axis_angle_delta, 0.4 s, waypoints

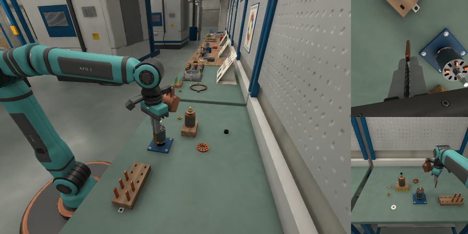R 529 167 185, 0 -1 -100, -94 35 0, 4. Camera 829 -254 555, -38 76 -52, 90 43 -3

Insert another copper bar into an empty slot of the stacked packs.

position: -0.8 11.3 2.9; rotation: 0.02 0.00 -1.00 32.1; gripper: 0.0
